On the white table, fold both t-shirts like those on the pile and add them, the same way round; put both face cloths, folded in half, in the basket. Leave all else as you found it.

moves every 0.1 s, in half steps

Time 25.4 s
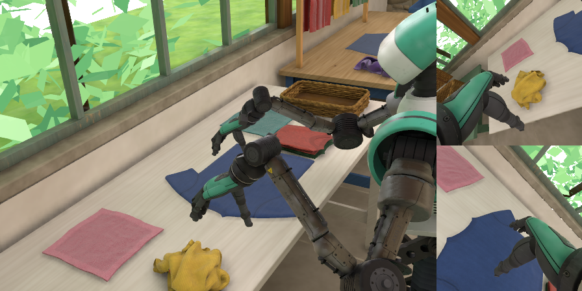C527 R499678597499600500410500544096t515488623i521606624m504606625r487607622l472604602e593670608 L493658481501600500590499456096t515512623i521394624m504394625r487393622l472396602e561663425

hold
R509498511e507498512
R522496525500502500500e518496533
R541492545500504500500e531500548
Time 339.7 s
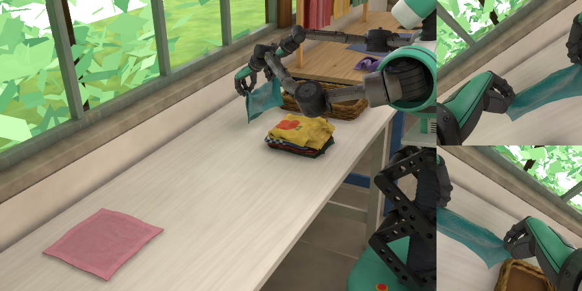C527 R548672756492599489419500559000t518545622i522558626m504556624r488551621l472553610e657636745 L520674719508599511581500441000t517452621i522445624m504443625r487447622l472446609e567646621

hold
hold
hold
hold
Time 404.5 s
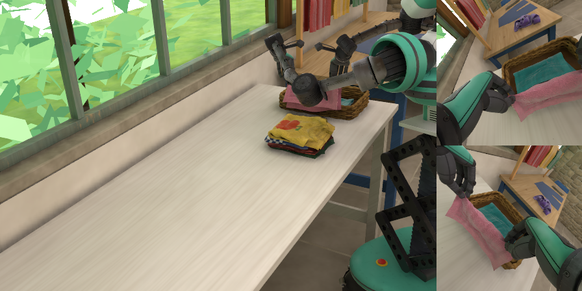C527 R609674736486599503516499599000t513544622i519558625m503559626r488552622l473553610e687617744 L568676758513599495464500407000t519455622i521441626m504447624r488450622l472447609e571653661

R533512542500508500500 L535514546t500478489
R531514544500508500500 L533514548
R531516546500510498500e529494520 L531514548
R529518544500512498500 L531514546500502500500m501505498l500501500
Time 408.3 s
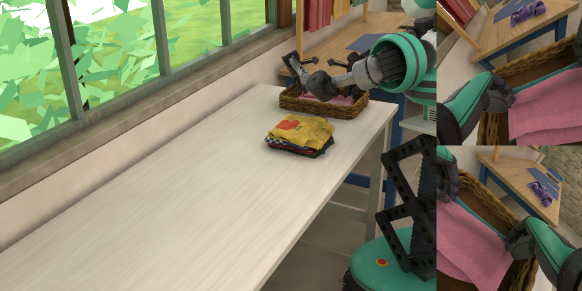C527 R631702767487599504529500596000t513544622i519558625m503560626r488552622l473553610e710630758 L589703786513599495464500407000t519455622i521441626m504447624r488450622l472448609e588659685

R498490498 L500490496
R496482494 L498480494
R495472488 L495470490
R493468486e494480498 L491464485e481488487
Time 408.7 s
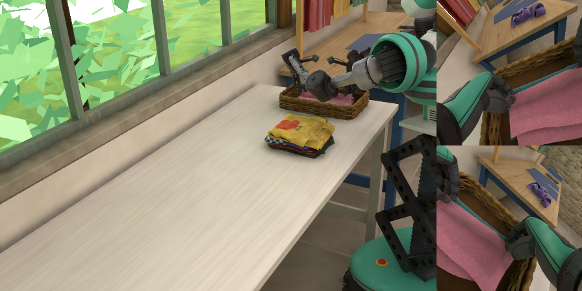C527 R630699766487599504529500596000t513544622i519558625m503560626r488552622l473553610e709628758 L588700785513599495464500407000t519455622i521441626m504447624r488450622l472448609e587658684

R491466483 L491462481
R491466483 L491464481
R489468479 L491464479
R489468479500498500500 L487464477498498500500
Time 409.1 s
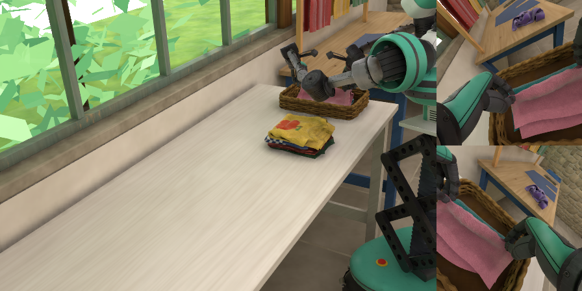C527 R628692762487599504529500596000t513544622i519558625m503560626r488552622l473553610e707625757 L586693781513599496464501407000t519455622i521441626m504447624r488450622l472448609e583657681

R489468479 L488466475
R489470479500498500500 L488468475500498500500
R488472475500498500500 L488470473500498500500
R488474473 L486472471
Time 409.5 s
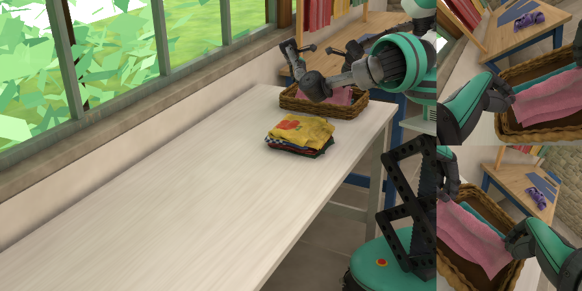C527 R626686758487599504528500596000t513544622i519558625m503560626r488552622l473553610e705623756 L583686776513599496466500406000t519455622i521441626m504447624r488450622l472448609e579656676

R488474475500498500500 L486474469500498500500
R488476475e485482491 L488476469500498500500
R489480477500498500500e488488493 L492482473
R493488484e492492496 L493486482
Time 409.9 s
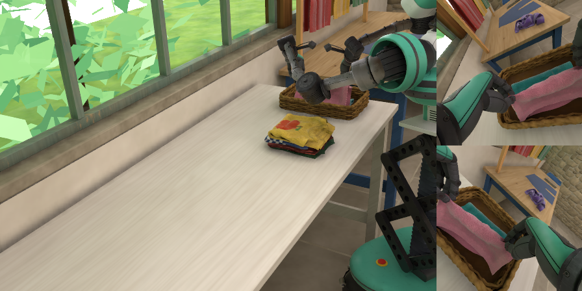C527 R623681753487599504527500596000t513544622i519558625m503560626r488552622l473553610e702620754 L581681770513599496467500406000t519455622i521441626m504447624r488450622l472448609e576655671

R497494492 L497494492
hold
hold
hold
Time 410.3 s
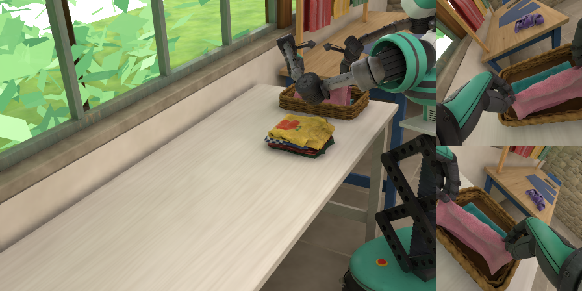C527 R623680752487599504526500596000t513544622i519558625m503560626r488552622l473553610e702620754 L580681769513599496467500406000t519455622i521441626m504447624r488450622l472448609e575655670

L500498498
hold
hold
hold
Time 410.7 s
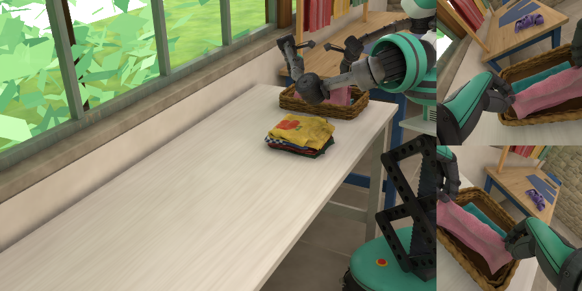C527 R623680752487599504526500596000t513544622i519558625m503560626r488552622l473553610e702620754 L580681769513599496467500406000t519455622i521441626m504447624r488450622l472448609e575655670

hold
hold
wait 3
R500508500 L502508502
R500516500 L502516502
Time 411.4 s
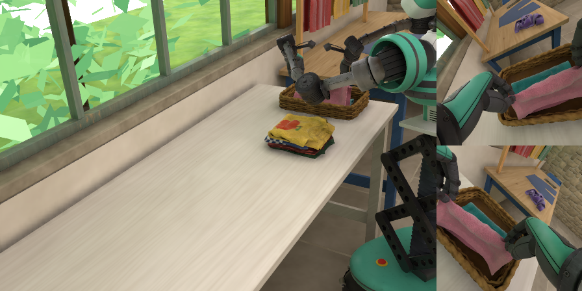C527 R623681752487599504526500596000t513544622i519558625m503560626r488552622l473553610e702620754 L580681769513599496467500406000t519455622i521441626m504447624r488450622l472448609e575655670

R502522504 L504524506
R503524510 L505528510
R509526517 L509530515
R511526521 L511528519
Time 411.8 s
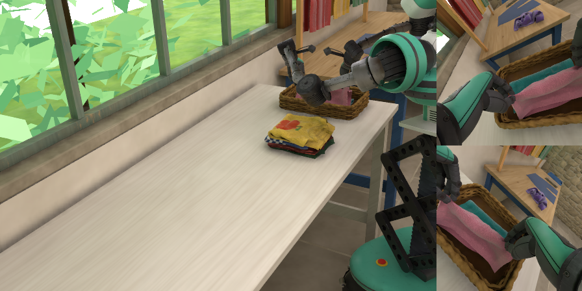C527 R624686754487599504526500596000t513544622i519558625m503560626r488552622l473553610e702623755 L581687771513599495467500406000t519455622i521441626m504447624r488450622l472448609e577657671

R513522521 L511524523
R513522523 L511524523
R513522521 L511524523
R511522521500502500500 L511526521500502500500
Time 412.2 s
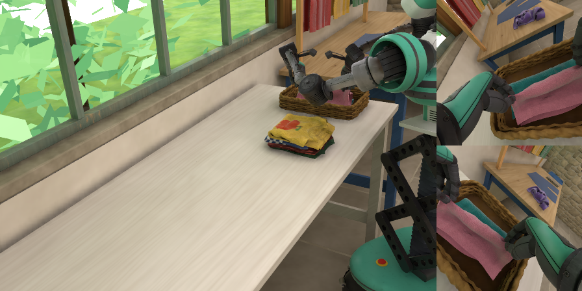C527 R626691758487599504526500596000t513544622i519558625m503560626r488552622l473553610e705625756 L583692776513599495467500406000t519455622i521441626m504447624r488450622l472448609e580658675

R511522521 L511524523
R513522521500502500500 L511524523
R513524519e512504505 L513524521
R513524519 L513526521
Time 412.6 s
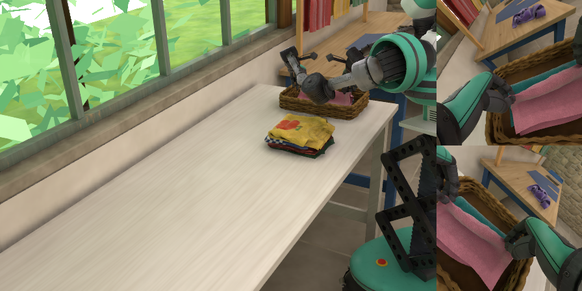C527 R628696762487599504528500596000t513544622i519558625m503560626r488552622l473553610e707627757 L586697780513599495466500406000t519455622i521441626m504447624r488450622l472448609e583659679

R511524519 L511526521
R511524517 L511524521
R509520513 L509518517
R505514508 L507512512
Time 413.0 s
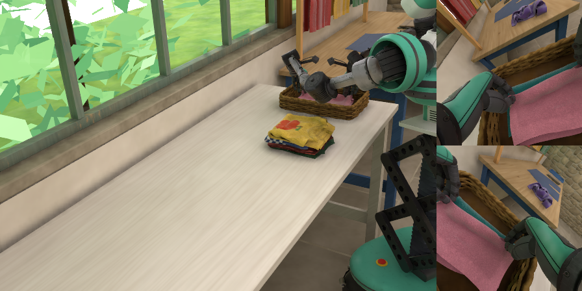C527 R630701766487599504528500596000t513544622i519558625m503560626r488552622l473553610e709629758 L588703784513599495466500406000t519455622i521441626m504447624r488450622l472448609e586659683

L504506504
R502502502
hold
hold
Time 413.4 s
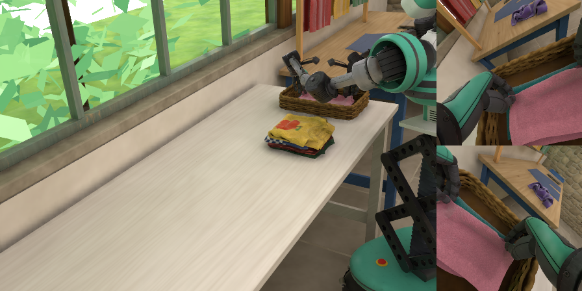C527 R631702767487599504528500596000t513544622i519558625m503560626r488552622l473553610e710629758 L588703785513599495466500406000t519455622i521441626m504447624r488450622l472448609e587660684

L500500500
R500500500 L500502500
R502504502 L502506504
R504508504t505521490m501489495 L504508506
R504508506t504512495i501490496m501492497r500503500l499503500 L505506508t498488494i499513495m500501498r500497500l500496500
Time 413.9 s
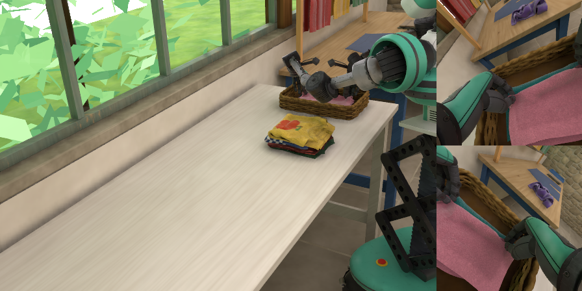C527 R631702767487599504528500596000t513544622i519558625m504560626r488552622l473553610e710630758 L589705786513599495466500406000t519455622i521441626m504447624r488450622l472448609e588660684

R504504506t502498500i501498499m501498498r500507500l499508500 L505502508t497502500i499505498m500497500r500493500l499493500
R506500506t501486502i501506500m500505499r500509500l500511500 L505500508t496515502i500495499m500489501r500486500l500489500
R506498506t501489502i501503500m500501499l500506500 L507498510t496511502i500500499m500494501r500493500l500494500
R506494506t500487502i501508501m500506500r500508500l500507500 L507496510t496516502i500494500m500491501r500492500l500493500
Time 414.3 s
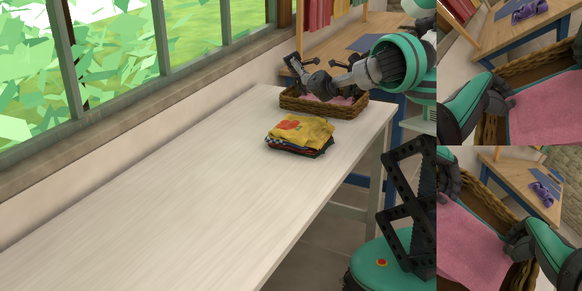C527 R632703768487599504528500596012t515534624i521561625m504562625r488560621l473563610e711630758 L590705787513599495466500406011t516465624i521439625m504439625r488438621l472439609e589659686

R504486506t500495501i500504500m500503500r500505500l500504500 L505488508t499506500i500498500m500497500r500498500
R502472504t500496500i500505500m500504500r500505500l500505500 L504472504t500506500i500494500m500494500r500494500l500492500
R500458500t500498500e506474502 L504454502t501501500i500498500m500498500r500497500l500496500
R496442498500496500500t500496500i500504500m500504500r500504500l500504500e506466502 L498438498500496500500t500504500i500495500m500495500r500495500l500494500
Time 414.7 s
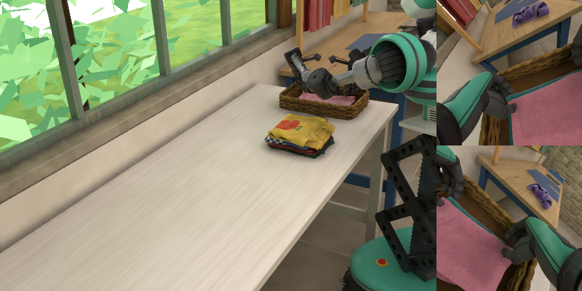C527 R633698769487599504528500596023t515528624i521566625m504566625r488566621l473568610e712627759 L591700789513599495466500406024t515473624i521434625m504434625r488433621l472431609e589657687

R492430494500492500500e508462500 L493428490500492500500t500503500l500497500e475478486
R487428483500488500500t500495500i500505500m500505500r500505500l500505500e502462498 L481424477500488500500t500505500i500495500m500495500r500495500l500495500
R480430473500486500500t500497500i500503500m500503500r500503500l500503500 L474428466500486500500t500503500m500497500r500497500l500497500
R474434466500484500500t500494500i500505500m500505500r500505500l500506500 L468432460500482498500t500505500i500495500m500495500r500495500l500495500
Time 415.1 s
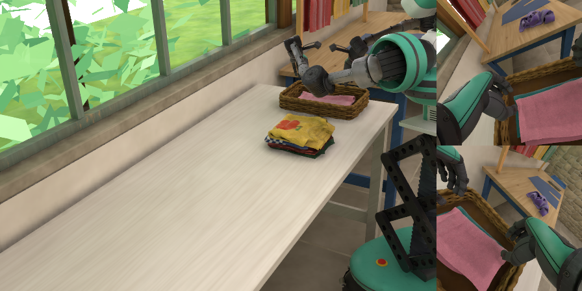C527 R630684766486599503520500598032t515523624i521571625m504571625r488571622l473573610e713619759 L587685785513599497473500404033t515477624i521429625m504429625r488428622l472426609e583653683

R472434464500482500500t500497500i500502500m500503500r500503500l500503500 L467436458500482498500i500497500m500497500r500497500l500497500
R470438464500480500500t500493500i500506500m500506500r500506500l500506500 L463442454500482500500t500506500i500494500m500494500r500494500l500494500
R472444466500480500500t500497500i500503500m500503500r500503500l500502500 L465448456500482500500t500503500i500497500m500497500r500497500l500497500
R476456470500484500500t500495500i500505500m500505500r500505500l500505500 L470460462498484500500t500505500i500495500m500496500r500496500l500496500
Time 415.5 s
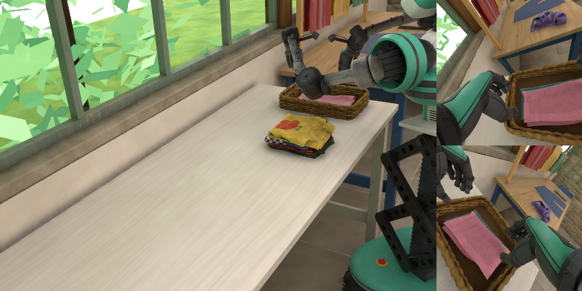C527 R625673760486599502509500600042t515518624i521575625m504576625r488576622l473578610e711614757 L581674778513599499485501401043t515482624i521424625m504424625r488423622l472421610e576652674

R483470479500488500500 L480474475498490500500i500497500
R493488490 L491488487r500498500
R498496498
hold
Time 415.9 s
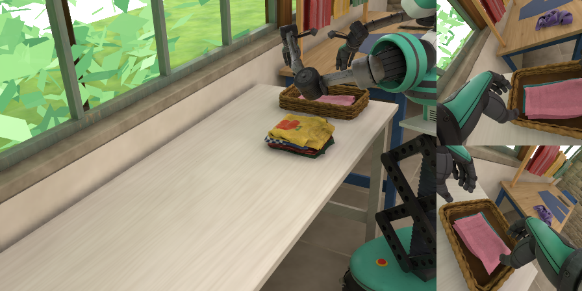C527 R622668756486599501502499600049t514515624i521579625m504579625r488580622l473582610e709613756 L577670773514599499491500400049t515486624i521421625m504421625r488421622l472419610e574651672

hold
R506494500500498500500t501498500i500502500m500501500r500501500l500501500 L495492480500494500500t500501500i500499500m500498500r500498500l500498500
R512488503500494498500m500502500r500502500l500502500 L489482455500490502500t500502500i500498500m500497500r500497500l500497500
R518480505500490498500t500496500i500504500m500504500r500504500l500503500e524486505 L480472431500484502500t500504500i500496500m500496500r500496500l500496500
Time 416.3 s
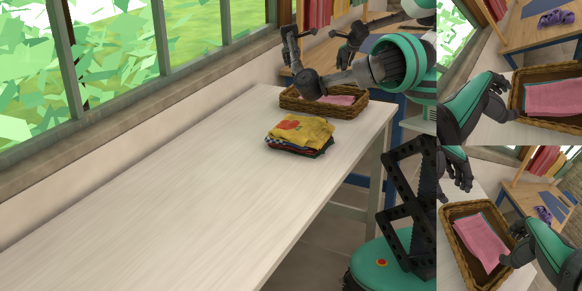C527 R623667757487599500500500600052t515514624i521580625m504580625r488581622l473583610e711613757 L576668769513599499495500400051t514486624i521420625m504419625r487419622l472417609e573651668

R522476505500488496500t500498500i500502500m500502500r500502500e528484506 L479468415500482502500t501502500i500498500m500498500r500498500l500498500
R526476506500488496500t500495500i500504500m500504500r500504500l500504500e532482506 L478468406500480504500t501505500i500496500m500496500r500496500l500497500
R526478506500486496500t500498500i500502500m500502500r500502500l500502500 L482470405500480504500t500502500i500498500m500498500r500498500l500499500
R527480510500486496500t500495500i500505500m500505500r500505500l500504499 L484474405498480502500t500505500i500495500m500495500r500495500l500496499
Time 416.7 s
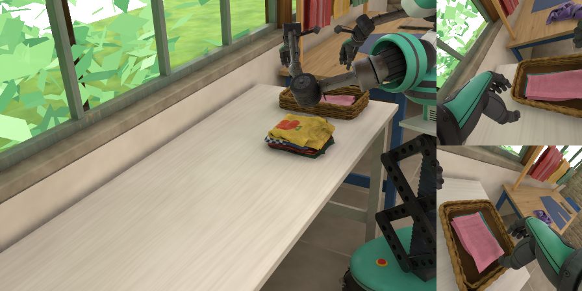C527 R628662758489599500491499600060t515509624i521584625m504584625r488585622l473588610e717609758 L572662752510599502508501400060t515491624i521416625m504415625r487415622l472413609e567649650

R527480512500486496500t500498500i500502500m500502500r500502500l500501500 L484474405498480502500t500502500i500498500m500498500r500498500l500498500
R527482510500488496500t500495500i500505500m500505500r500505500l500504499 L484480403498482502500t500505500i500495500m500495500r500495500l501498500e491452393
R527484510500488496500t500497500i500502500m500502500r500502500l500502500 L484484403498482504500t500502500i500498500m500498500r500498500l500499500e497432382
R529486510500488496500t500495500i500505500m500505500r500505500l500504499 L486486403498484504500t500505500i500495500m500496500r500496500l500496499
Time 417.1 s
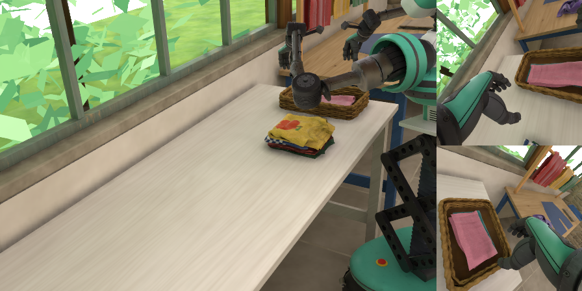C527 R633659760492600499482499598068t515505625i521589625m504589625r488589622l473591609e725608759 L568657732508600502522501402068t515495624i521411625m504411625r487410622l473410609e565640628

R529486512500490496500t500498500i500502500m500502500r500502500l500502499 L492488405496486502500t500502500i500498500m500499500r500499500l500497499
R531486512500490496500t500496500i500504500m500504500r500504500l500503499 L496490406496486502500t500505500i500496500m500496500r500496500l500495498e551338383
R531486514500488496500m500502500r500502500 L496490404498486502500t500502500i500499500m500498500r500498500l500497499
R533488514500488496500t500496500i500504500m500504500r500504500l499505498 L494488399500484502500t500504500i500496500m500496500r500496500l499496499
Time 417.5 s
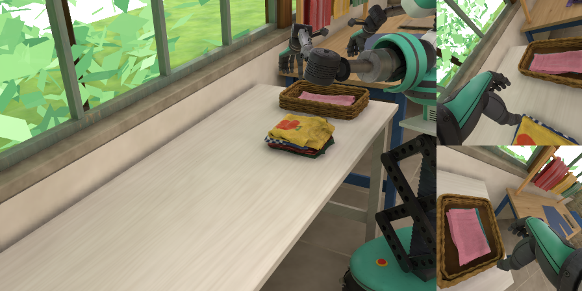C527 R640656762495600499474500597076t515501625i522593625m504592625r488593622l473593608e732607760 L566655713505600502531500405076t515499624i521408625m504408625r487407622l473406607e574610604

R533488514502488496500r500502500 L496490400498484504500t500502500i500498500r500498500
R533490514502488496500t500497500i499503500m500504500r500504500l500503499 L496492400496484504500t500504500i500496500m500496500r500496500l500497499
R533490516502488496500 L498494398496486504500t500502500i500498500m500498500r500498500
R535492516500490496500t500497500i500503500m500503500r500503500l500504498 L500496398498486502500t500503500i499497500m500496500r500496500l500496498
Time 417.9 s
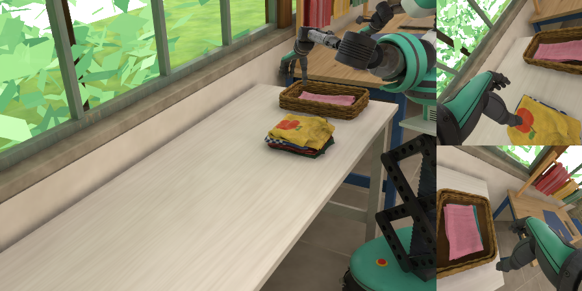C527 R646654765497600500466499594084t515497624i521596625m504597625r487597622l473597606e741608760 L565653692502600501542500409084t515503624i522404626m504404625r487403622l473403606e594597587

R535492518500490496500r500502500 L504496400498486504500m500498500e596520432
R529494514500490496500t500498500i500502500m500502500r500502500e536498494 L503496418498488504500t500502500i500498500m500497500e572544444
R521496511 L502498440496492502500r500499500e545548461
R512498507500496498500 L500500468496496500500t500501500m500499500e519530481
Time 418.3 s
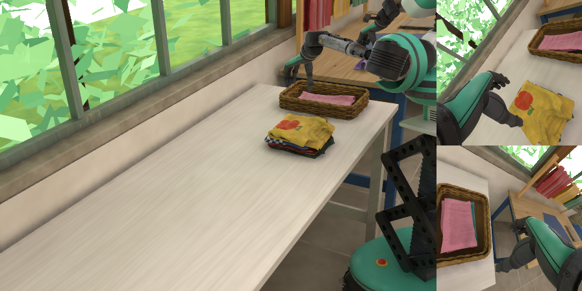C527 R653653768500600500460500592089t515495624i521599625m504599625r487599622l473599605e748608759 L566653675500600501549501413089t515505624i521401625m504401625r487401622l472401605e610603575

hold
R500500500500500500500
hold
hold
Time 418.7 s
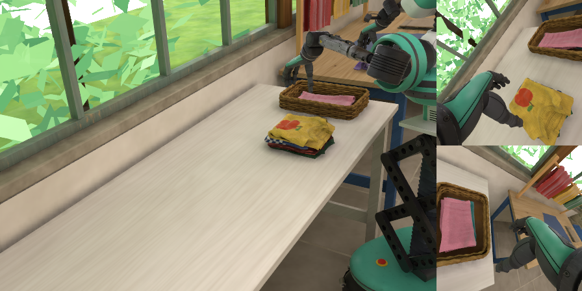C527 R653653769500600500460500591089t515495624i521599625m504599625r487600622l473599605e749608758 L566653674500600500550500413090t515506624i521401625m504401625r487400622l472401605e610605574

hold
hold
hold
hold
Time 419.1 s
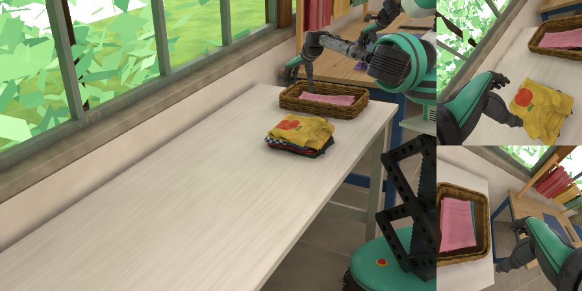C527 R653653769500600500460500591089t515495624i521599625m504599625r487600622l473599605e749608759 L566653674500600500550500413090t515506624i521401625m504401625r487400622l472401605e610605574

hold
hold
hold
hold
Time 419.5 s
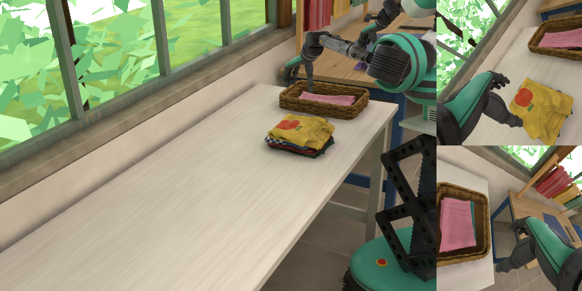C527 R653653769500600500460500591089t515495624i521599625m504599625r487600622l473599605e749608759 L566653674500600500550500413090t515506624i521401625m504401625r487400622l472401605e610605574

done
